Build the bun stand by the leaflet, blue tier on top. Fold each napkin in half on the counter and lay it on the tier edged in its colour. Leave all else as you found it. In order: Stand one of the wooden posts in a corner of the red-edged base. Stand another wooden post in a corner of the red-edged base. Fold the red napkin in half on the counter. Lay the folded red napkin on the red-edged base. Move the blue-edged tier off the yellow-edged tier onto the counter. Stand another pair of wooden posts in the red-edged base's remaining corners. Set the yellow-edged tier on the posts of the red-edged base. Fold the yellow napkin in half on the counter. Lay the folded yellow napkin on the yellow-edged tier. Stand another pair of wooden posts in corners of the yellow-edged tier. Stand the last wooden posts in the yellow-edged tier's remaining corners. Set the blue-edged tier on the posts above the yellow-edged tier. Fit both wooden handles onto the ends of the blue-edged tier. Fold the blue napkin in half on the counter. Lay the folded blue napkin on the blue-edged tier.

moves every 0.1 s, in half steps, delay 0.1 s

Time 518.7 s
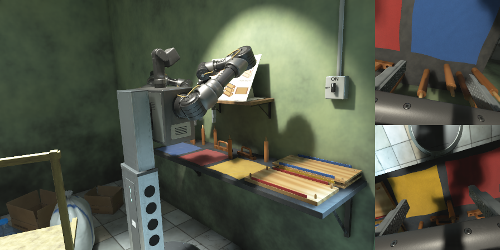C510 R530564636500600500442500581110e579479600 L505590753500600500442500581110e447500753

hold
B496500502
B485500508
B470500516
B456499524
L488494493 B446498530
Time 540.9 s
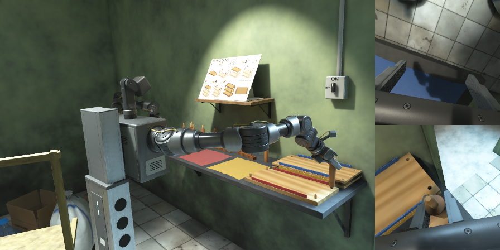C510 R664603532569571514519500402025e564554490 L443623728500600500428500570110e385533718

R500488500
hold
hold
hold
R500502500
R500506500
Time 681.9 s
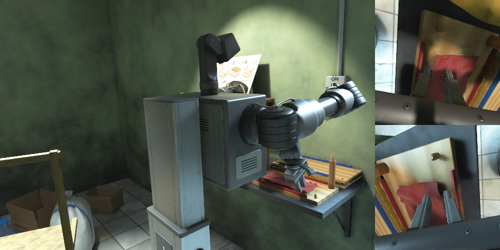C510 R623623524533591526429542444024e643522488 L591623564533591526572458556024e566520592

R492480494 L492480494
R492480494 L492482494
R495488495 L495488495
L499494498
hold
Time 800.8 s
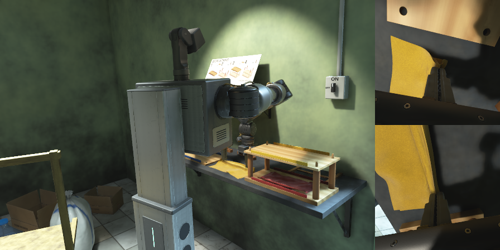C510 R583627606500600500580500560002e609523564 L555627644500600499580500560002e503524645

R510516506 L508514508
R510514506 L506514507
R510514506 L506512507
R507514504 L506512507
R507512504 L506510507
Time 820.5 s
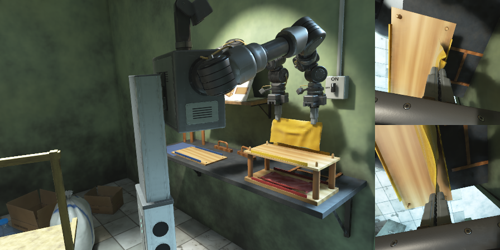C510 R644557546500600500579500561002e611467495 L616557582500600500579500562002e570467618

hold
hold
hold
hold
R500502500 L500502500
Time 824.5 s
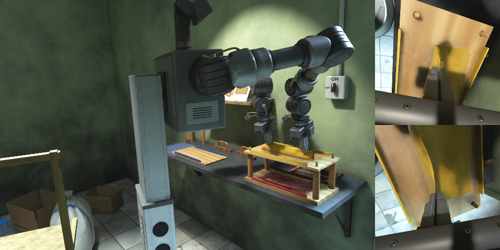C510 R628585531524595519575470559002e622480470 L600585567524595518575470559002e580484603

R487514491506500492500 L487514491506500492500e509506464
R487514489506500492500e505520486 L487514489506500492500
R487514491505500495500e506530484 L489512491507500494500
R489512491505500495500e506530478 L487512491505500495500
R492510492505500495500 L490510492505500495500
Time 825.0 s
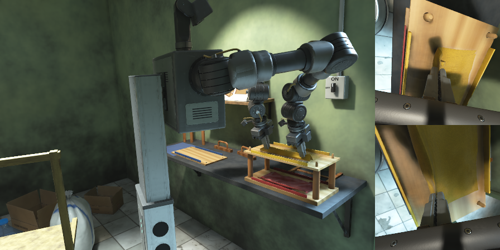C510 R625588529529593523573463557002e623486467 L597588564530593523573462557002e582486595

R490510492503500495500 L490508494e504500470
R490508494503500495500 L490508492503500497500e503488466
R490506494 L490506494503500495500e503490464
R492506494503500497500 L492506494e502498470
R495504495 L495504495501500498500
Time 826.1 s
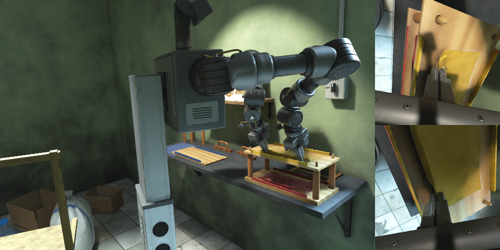C510 R623591527533591526572458556002e624489465 L595590563533591526571458556002e583485586

R497496497500500500515 L497498497500500500515
hold
R498498499 L498498499
hold
hold
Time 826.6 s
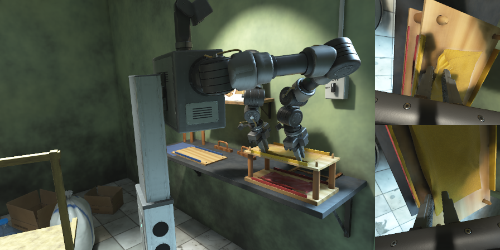C510 R622590526533591526572458556017e624489465 L594590562533591526571458556017e583485586

hold
R500500500500500500503 L500500500500500500503
hold
R498498501500500500507 L498498499500500500507
R498498499
hold
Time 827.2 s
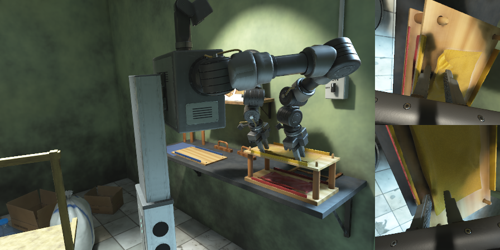C510 R622590526533591526572458556024e624489465 L594590562533591526571458556024e583485585

hold
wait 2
R498494499 L498492499
R495486495 L495486497
R493482496 L493482496
R493482496 L493484496
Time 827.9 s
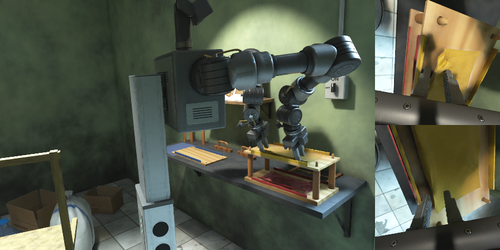C510 R621588525533591526572458556024e624487464 L593588561533591526571458556024e583483585

R495484495 L492484494
R495484495500500500503 L495482495500500500503
R495478497 L497476497
R497470497500500500504 L498470499
R498464499 L496466499
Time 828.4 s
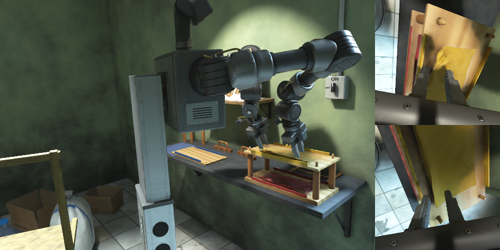C510 R620582524533591526572458556028e623482463 L592581560533591526571458556027e582479584

R498464499 L498466499500500500503
R498464499 L498464499e489454491
R496468499 L498468499e486446481
R498480501500500500503 L498478499e489460484
R498492499
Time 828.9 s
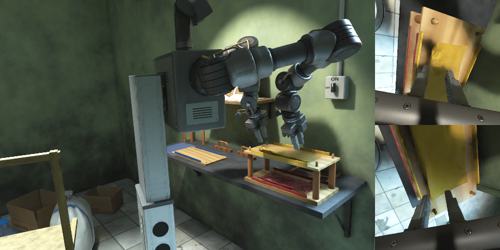C510 R619574524533591527572458556031e622475462 L591574560534591526571458556030e579468582

hold
hold
hold
R500500500
L500500500500500500493
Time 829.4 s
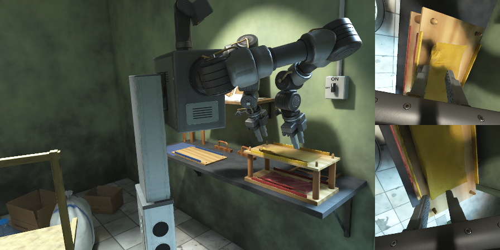C510 R619574524533591526572458556031e622475462 L591574560533591526571458556030e579468582

L504504505
L506510513499500502485
L510514520497500505500
L513518525497500505494
L516520527497500503500
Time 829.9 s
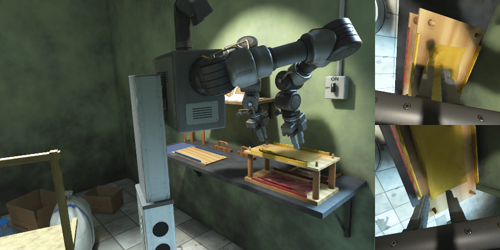C510 R619574524533591526572458556031e622475462 L593577564531592525572460557008e580470588

L516520527495500504492
L516520529495500505500
L514520527497500505500
L510520522497500503500
L506518515497500503500
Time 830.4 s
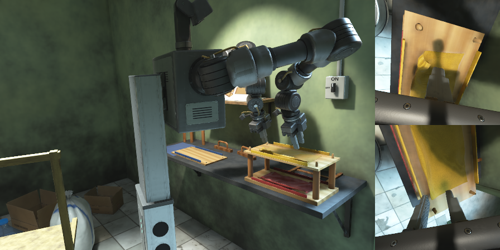C510 R619574524533591526572458556031e622475462 L597582570528594522574465558000e579475598

L500516506
L493516498
L492516494
L492514494
L492514494
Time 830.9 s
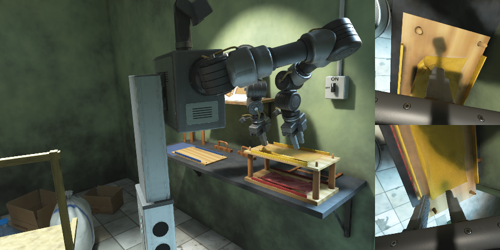C510 R619574524533591526572458556031e622475462 L596586570527594521574466558000e580479599

L492516494
L493516496
L493516496
L493512496
L495512497
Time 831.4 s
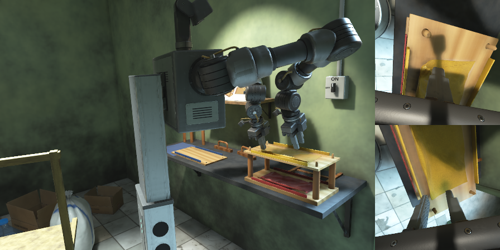C510 R619574524533591526572458556031e622475462 L594590569527594521574466558000e581482597

L496510499
L498508499e502502491
L498504499
L499502498
L498502499
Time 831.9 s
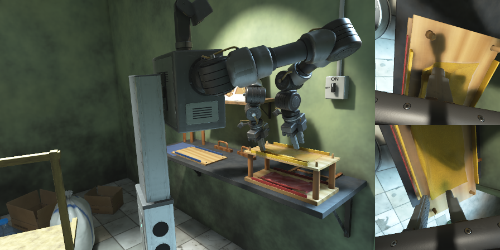C510 R619574524533591526572458556031e622475462 L593592569527594521574466558000e581483596

hold
hold
hold
L500494500
L500488500
L500478500
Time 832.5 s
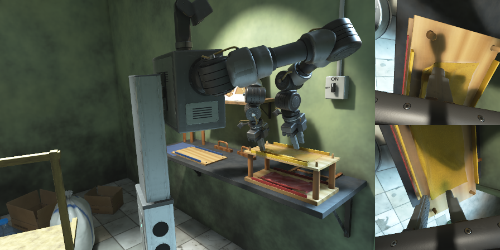C510 R619574524533591526572458556031e622475462 L593591569527594521574466558000e581482596

L498472499
L498468499
L498466499
L498468499
L498470501
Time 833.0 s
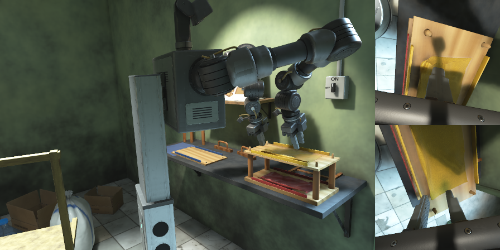C510 R619574524533591526572458556031e622475462 L593583568527594521574466558000e580476597

L498476501
L500480500
L499490498
hold
hold
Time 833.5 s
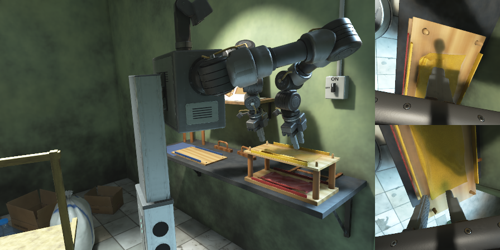C510 R619574524533591526572458556031e622475462 L593579568527594521574466558000e579472597

hold
R501500502502506499500 L501498504504508501510
R502500501507516502500 L502498508507516502508
R502502501511526503500 L506498513511526503500
R505502503516532504503 L509500516513534503510e498492494
R505502505518536505500 L511498518515538502500e498488499
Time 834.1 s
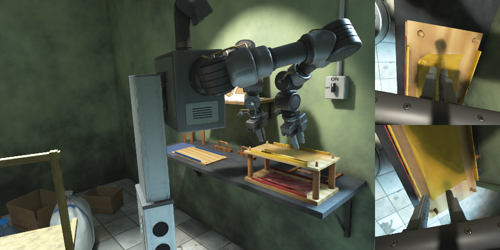C510 R620575524535590527579456544031e622476463 L593579570528593523581464546006e579471597

R505502503518536505500 L509498518516538504507
R505502503518536505500e500502506 L509498518516538504500
R503502503518536505500 L509498518516538504504
R505500503516538506500 L507498519516538504500
R504502501516538506503 L509498518516538504503
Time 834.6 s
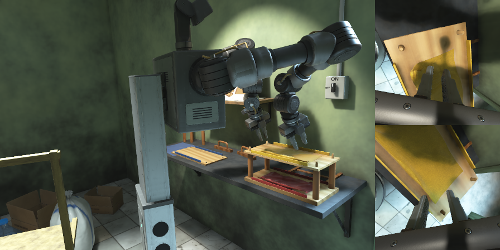C510 R621575525539587529589456510034e622478464 L596579575533591525592463511017e578470598

R507502502518536505500 L509498516516538504500
R504502501518536505500 L509498516516536504504
R506500500516536506500 L509498516516536504500e498512523
R505502503516536506500 L509498516516538504503e498518530
R505502503516536506500 L509500518516538504500
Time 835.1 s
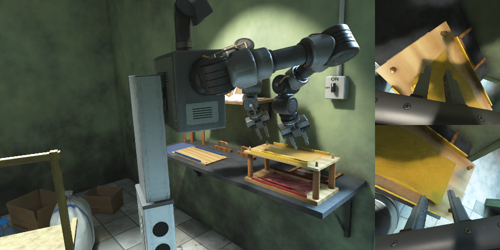C510 R623576525545585528588463471037e622479466 L598578579539589525591469472027e578472602

R503502503518538505503 L509500518516538504504
R504502501518538505500 L509498516516538504500
R504502501516536506504 L508498514516538504503
R504502501516536504500 L508498514515538502500
R504502501516536504500 L509498516515536502503e492518538
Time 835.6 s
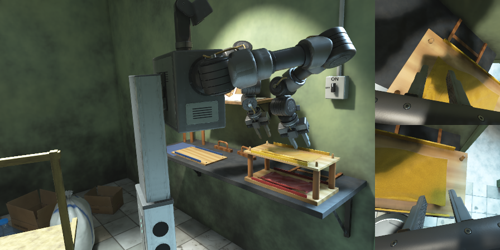C510 R624576526549583526577473442041e622481471 L601578583543587524578477442034e576472608

R505502503518536505500 L509498518516536504500e489520544
R505502503518536505500 L509500518516538504504e488512539
R506502500516536506503 L511498516516538504500
R506502498516538506500e494496524 L508498514516538504503
R504502499516538506500 L510498514516538504500e484520546
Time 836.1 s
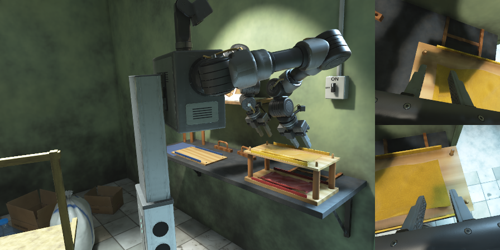C510 R625577526552582522555488417044e621481476 L603578587548586521555489417044e573475617

R502502501516536504500 L508500514514536505500e481526551
R503502503514528505500 L506500515511530503500e483520542
R502502501509520504500 L505500511509522502500
R501500498507512502500 L503498503504512501500
hold
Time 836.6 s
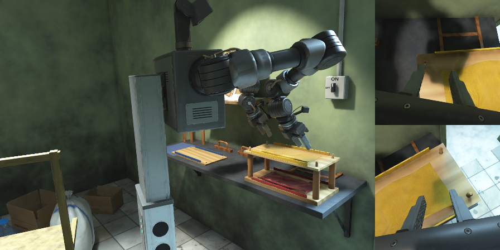C510 R626577527554582518532500405044e620482479 L605578591550585517532500405044e570479626

hold
L498500501
R501500502
hold
hold
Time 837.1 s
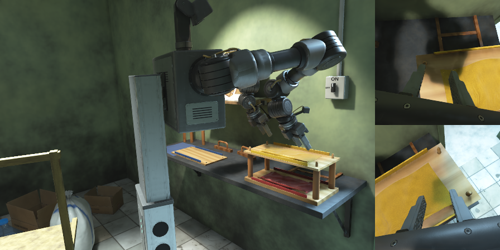C510 R626577526554582518532500405044e620482479 L605578590550585516532500405044e570479626

B500500503
B500500508
B500500514
B500500520
B500500526
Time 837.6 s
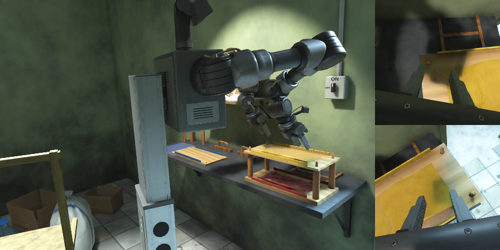C510 R626577530554582520534501406044e622482483 L603577593550585518534500406044e565479629

R499500502 L499500502 B500500532
B500500537
B500500542
B500500547
B500500553
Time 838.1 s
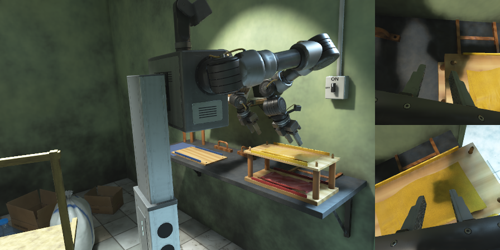C510 R622577548551582527546501411044e624482502 L591578607547585524547500412044e548479638

R499498502 B500500556
L498500501 B500500562
B500500566
R498500501 B500500570
B500500572
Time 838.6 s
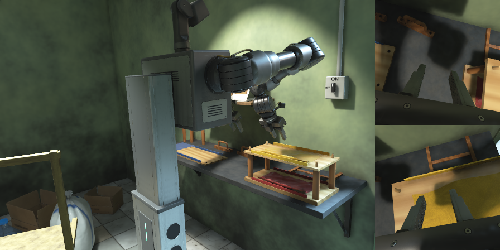C510 R611577576543582538565500424044e623482533 L567578627540585534565500424044e517479648

B500500576
L498498501 B500500579
B500500581
B500500582
B500500584
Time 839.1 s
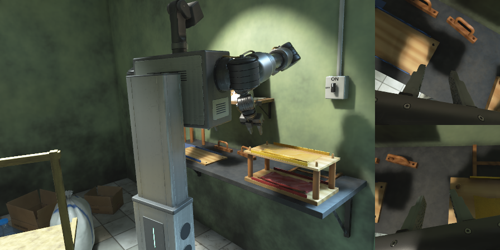C510 R585577610530582549585500448044e611482570 L527578645528585545586499448044e477479649

L499500498 B500500587
B500500587
B500500587
B500500589
B500500589
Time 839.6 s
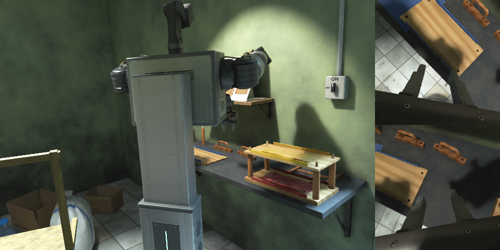C510 R549577634512582556598500478044e587482605 L483578649512585551598500478044e434479637

B500500588
B500500587
B500500584
B500500582
B500500580
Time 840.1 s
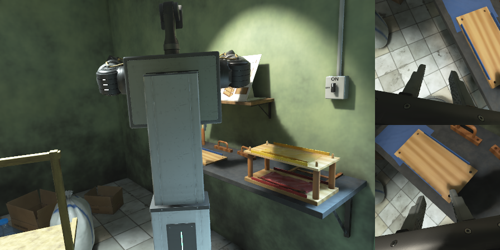C510 R512577645496582557600500507044e553482630 L444578640497585553600499507044e398479612

B500500577
B500500576
B500500571
B500500567
B500500564
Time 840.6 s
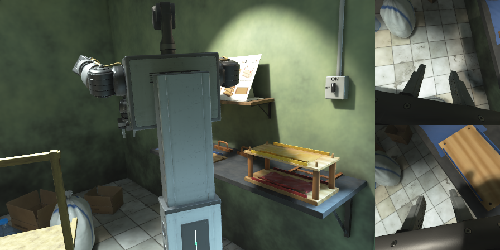C510 R474577645480582554594500534044e519482642 L411578622482585550594499534044e374479583

B500500559
L502498501 B500500555
B500500550
B500500545
B500500540
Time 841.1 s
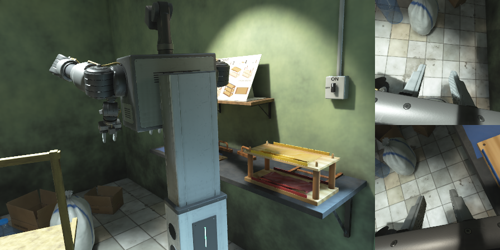C510 R447577639470582549585500553044e493482644 L390577603472585545585499553044e363479559

R502500501 B500500534
L502500501 B500500529
B500500523
B500500517
R504500501 B500500511
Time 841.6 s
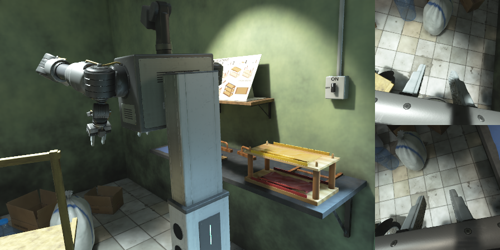C510 R434577633464582545579500562044e480482644 L381577591468585542578499562044e359479546

B500500506
L502500501 B502500502
B507500500
R498500501 B513500499
L497502503 B520500499
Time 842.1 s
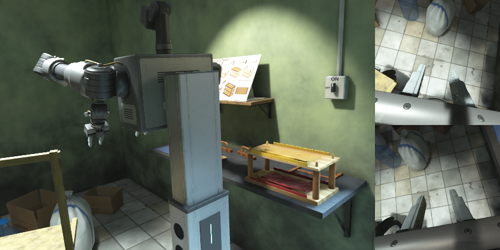C510 R431577634463582545578500563044e477482646 L379577592467585541577500563044e357479547

B527500500
B533500500
B538500500
B544500500
B549500500
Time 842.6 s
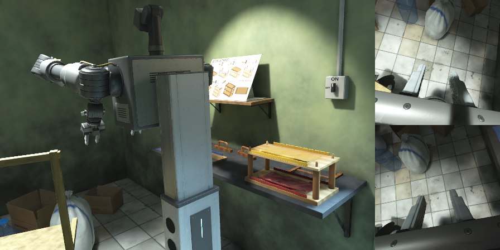C510 R421577646464582544578500563044e465482660 L368577604467585541577500563044e346479561

B554500500
B557500500
B562500500
B565500500
B567500500
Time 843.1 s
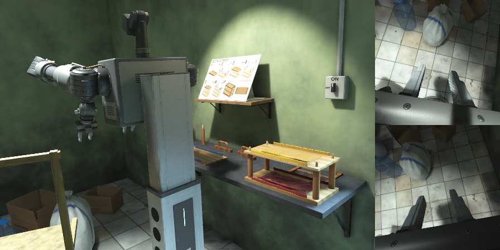C510 R402577670464582544578500563044e446482685 L349577628467585541577500563044e326479585

B569500500
B572500500
B573500501
B573500501
B572500500
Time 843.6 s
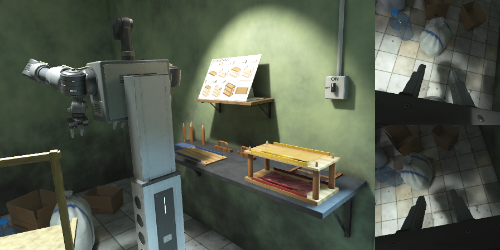C510 R375577702464582544578500563044e422482714 L323578660467585541577500563044e302479614

B572500500
B570500500
B568500500
B566500500
B563500501
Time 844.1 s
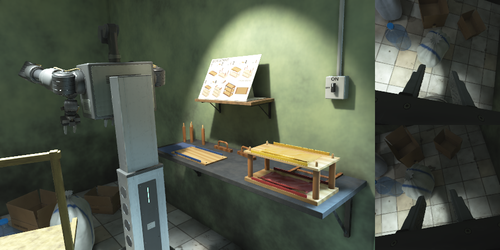C510 R354577728464582544578500563044e399482743 L302578686467585541577500563044e279479643

B559500501
B554500500
B550500500
B545500500
B539500500
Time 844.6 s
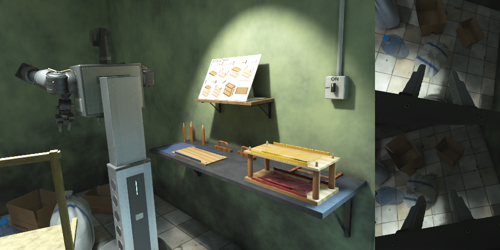C510 R336578751464582544578500563044e381482765 L283578709467585541577500563044e261479665

B533500500
B528500500
B521500500
B514500500
B508500500
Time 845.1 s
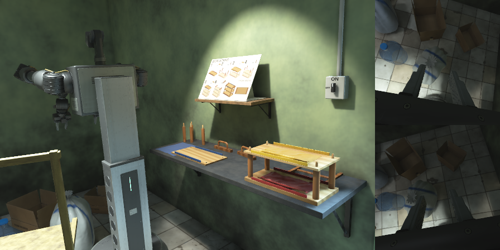C510 R326578763464582544578500563044e372482775 L274578721467585541577500563044e253479675

B503500499
B500500494
B500500486
B500500477
R503500503 L501500504 B500500470
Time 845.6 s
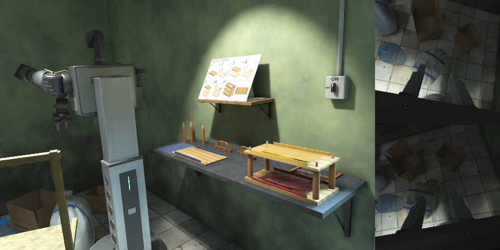C510 R328577765465582545579500561044e377482776 L275577724468585542579499561044e253479681

B500500463
L502500501501502502500 B500500456
R502500499 B499500449
B500500443
L502498501 B500500437
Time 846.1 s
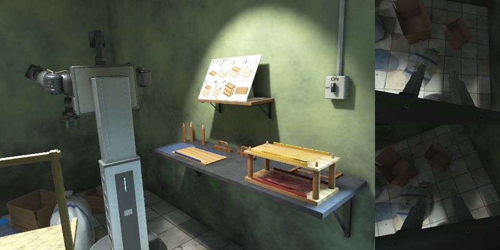C510 R348577773472582550588500548044e399482776 L289578741475585547588500548044e262479703

R502500501500502500500 B500500432
L502500501 B500500428
B500500423
B500500421
L502498499 B500500419
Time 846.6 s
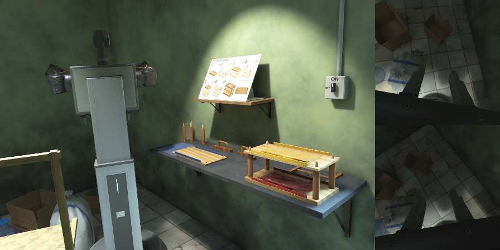C510 R384577779487582556597500522044e434482767 L318578763488585552597500523044e282479734

B500500416
R502500499 B500500416
B500500414
B500500416
B500500415
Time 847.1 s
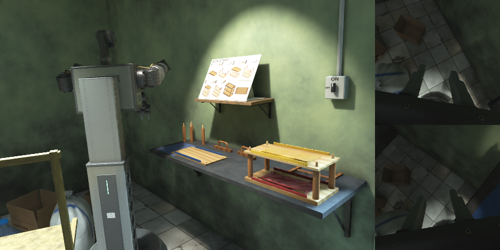C510 R429577771506582557599500488044e470482747 L362578779506585553599500489044e315479762

B500500417
B500500420
B500500424
B500500427
R498498501 B500500432
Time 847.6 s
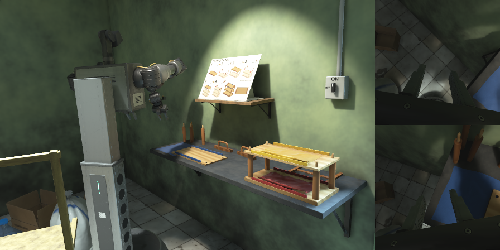C510 R461577755521582553593500463044e496482718 L399578780520585549593500463044e352479777

B500500438
L498500499 B500500444
B500500449
R498500501 B500500456
L498500501 B500500463
